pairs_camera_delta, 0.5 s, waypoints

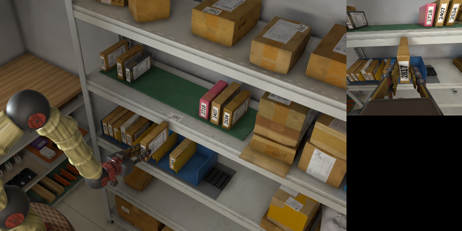R -121 144 1574, 52 -26 81, 83 38 -41, 29. Base. Camera 1483, 0 -75 -67

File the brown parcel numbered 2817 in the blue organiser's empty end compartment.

position x=+67 y=+150 z=+68 rotation rx=-0.1 ry=+0.4 rz=+0.1 grip=-29 | base forward=+0 left=+0 turn_left=+0.0
